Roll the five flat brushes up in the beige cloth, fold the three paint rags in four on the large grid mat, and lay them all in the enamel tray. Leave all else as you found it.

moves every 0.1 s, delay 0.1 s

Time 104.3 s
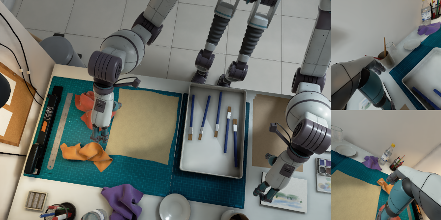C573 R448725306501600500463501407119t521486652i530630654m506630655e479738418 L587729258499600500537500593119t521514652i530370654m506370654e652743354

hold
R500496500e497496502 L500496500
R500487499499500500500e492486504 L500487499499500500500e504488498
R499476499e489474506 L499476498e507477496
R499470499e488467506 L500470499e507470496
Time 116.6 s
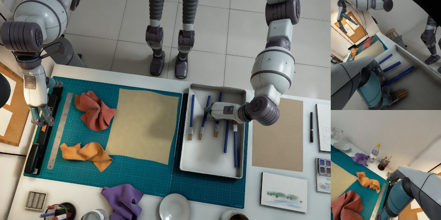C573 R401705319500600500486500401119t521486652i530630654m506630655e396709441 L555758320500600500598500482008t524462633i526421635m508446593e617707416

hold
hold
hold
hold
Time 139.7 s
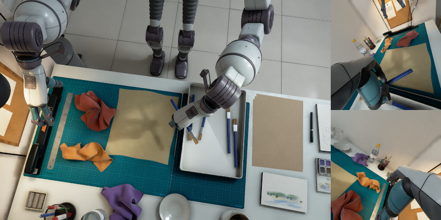C573 R401705319500600500486500401119t521486652i530630654m506630655e396709441 L513736309500600502584500554000t524456632i527430635m509444579e594715412

L460502488498482499500e461509499
L461503488498482499500e465505497
L462505489499482499500e477499491
L464506488499481499500e488493485
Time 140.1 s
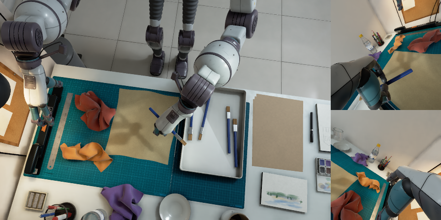C573 R401705319500600500486500401119t521486652i530630654m506630655e396709441 L499737305500600501570499571000t524456632i527430635m509444579e578719411

L465508489499481500500e491491483
L467510490499482500500e491491483
L469512491499482500500e490491482
L471513491498482500500e489490481
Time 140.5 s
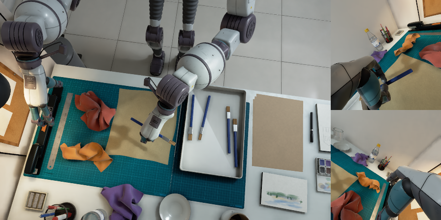C573 R401705319500600501486501401119t521486652i530630654m506630655e396709441 L483741300500600501546499589000t524456632i527430635m509444579e573715404

L474515492499482500500e489489481
L477519493499482500500e485491486
L481522494499483500500e478497495
L488520497499489500500
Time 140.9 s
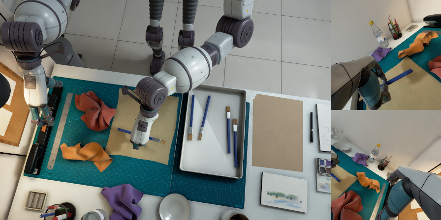C573 R401705319500600500486500401119t521486652i530630654m506630655e396709441 L474746297500600501524499597000t524456632i527430635m509444579e568711396

L496515499
L501512500
L501511500
L500511500
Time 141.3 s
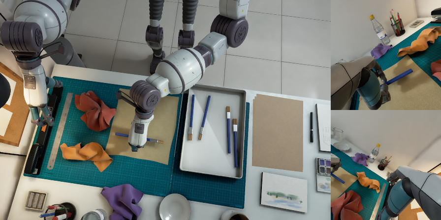C573 R401705319500600500486500401119t521486652i530630654m506630655e396709441 L471754296500600500515500599000t524456632i527430635m509444579e563712397

L500511501
L500507500
hold
hold
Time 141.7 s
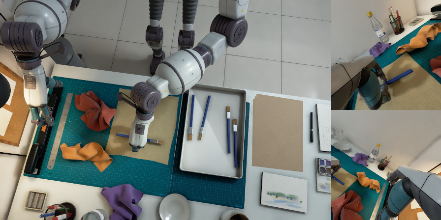C573 R401705319500600500486500401119t521486652i530630654m506630655e396709441 L471757296500600500515500599000t524456632i527430635m509444579e562712398

hold
Lt501496499i501504498
Lt500499500i500501500
Lt500501500i500499500
hold
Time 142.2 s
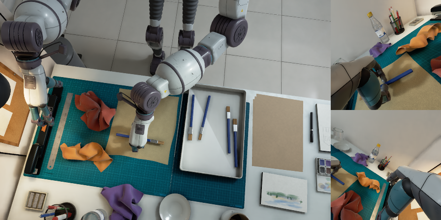C573 R401705319500600500486500401119t521486652i530630654m506630655e396709441 L471757296500600500515500599000t524456633i528430635m509444579e562712398

Lt500502500i500498500
Lt500504500i499495500m500501506
Lt500505500i499494500m500500507
Lt500503500m500500507
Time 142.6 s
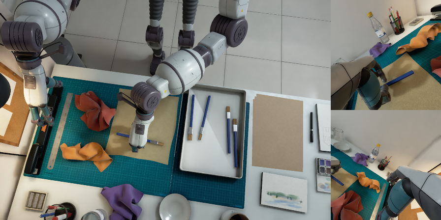C573 R401705319500600500486500401119t521486652i530630654m506630655e396709441 L471757296500600500515500599001t524458633i527427635m509445580e562712398

Lm500500507
Lt500500501m500501506
Lm500501505
hold
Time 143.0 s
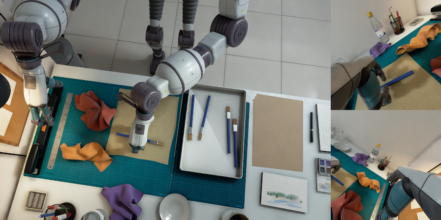C573 R401705319500600500486500401119t521486652i530630654m506630655e396709441 L471757296500600500515500599006t524461633i526423635m509445590e562712398

hold
L500496500t500501500i500499500
L500492500
L500489500
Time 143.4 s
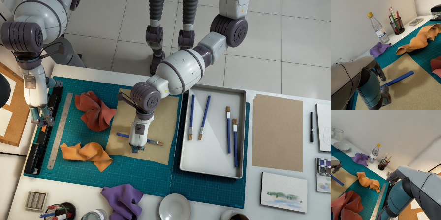C573 R401705319500600500486500401119t521486652i530630654m506630655e396709441 L471757296500600500515500599006t524461633i526422635m509446592e562712398

L501488501500501499500
L506484502500507499500
L511479503500513500500
L517480504501516501500
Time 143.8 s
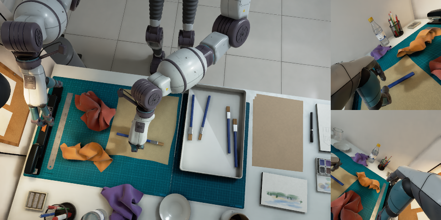C573 R401705319500600500486500401119t521486652i530630654m506630655e396709441 L472750296501600500521500598007t524462633i526422635m509446592e564712397

L519484506501517500500
L521488507501517500500e537491495
L522489507501517501500
L524490507501517501500
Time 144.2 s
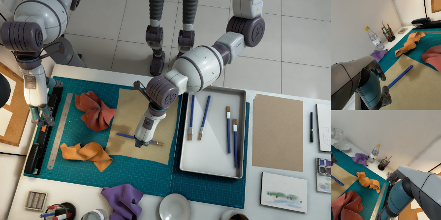C573 R401705319500600500486500401119t521486652i530630654m506630655e396709441 L480744299501600499543500590007t524462633i526422635m509446592e578709395

L525492508501517501500
L527493509501517500500
L528494509501517500500
L529495510501517500500
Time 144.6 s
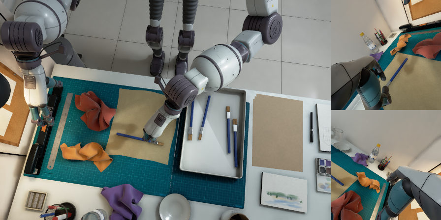C573 R401705319500600500486500401119t521486652i530630654m506630655e396709441 L490740302501600499564500577007t524462633i526422635m509446592e593705395

L530497510501517501500
L530498510501517501500
L531499510502517500500
L530500510502517500500
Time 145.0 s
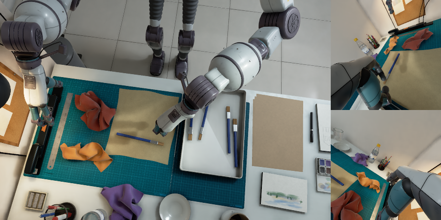C573 R401705319500600500486500401119t521486652i530630654m506630655e396709441 L502739307500600499580500559007t524462633i526422635m509446592e607699396

L530501510501517500500
L530502510501517501500
L530503509501517501500
L530504509501516500500
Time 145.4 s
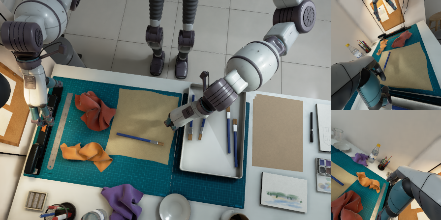C573 R401705319500600500486500401119t521486652i530630654m506630655e396709441 L514739311500600499592500538007t524462633i526422635m509446592e619694398

L528505509501516500500
L527506509501517500500
L526508509502517500500
L525508508502517500500
